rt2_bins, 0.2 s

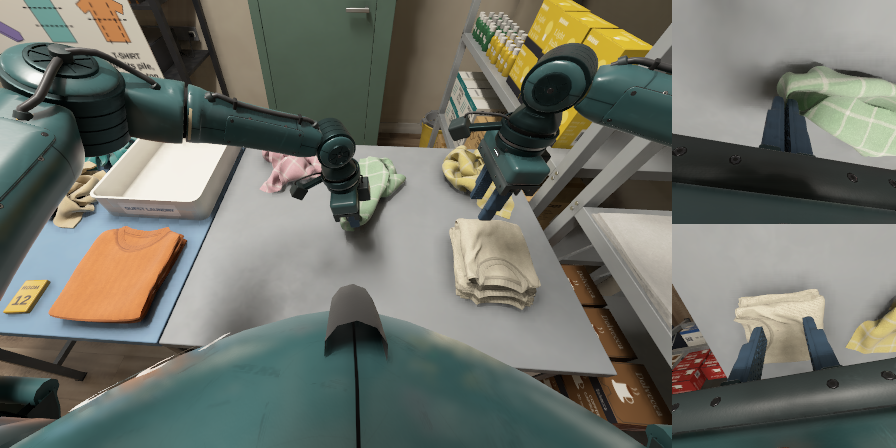R 446 -235 1002, 0 0 -100, 100 1 0, 40. L 488 -17 892, 6 -22 -97, 100 1 6, 2. Base. Head 3 51. Camera 105 4 1351, 63 3 -78, 5 -100 0

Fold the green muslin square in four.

0 128 128 128 128 128 128 162 108 152 130 131 127 128 252 128 128 128 128 128
